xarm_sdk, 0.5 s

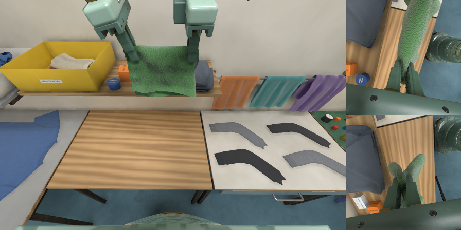R 438 -46 674, 18 0 -98, -98 -4 -18, 11. L 441 98 675, 17 -23 -96, -99 -3 -17, 10. Base. Head 0 48. Camera 98 0 826, 67 0 -74, 0 -100 0
right.set_servo_cartesian([438.3, -45.9, 674.0, -169.8, -0.4, -87.7])
right.set_gripper_position(82)
left.set_servo_cartesian([441.1, 97.8, 675.2, -170.1, -13.4, -90.5])
left.set_gripper_position(75)
base.move(0.0, 0.0, 0.0)
head.move(0.0, 47.9)

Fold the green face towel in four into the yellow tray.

right.set_servo_cartesian([438.2, -46.3, 674.4, -169.7, -0.3, -87.9])
right.set_gripper_position(47)
left.set_servo_cartesian([441.0, 97.6, 675.6, -170.0, -13.3, -90.8])
left.set_gripper_position(47)
base.move(10.0, 38.9, 0.5)
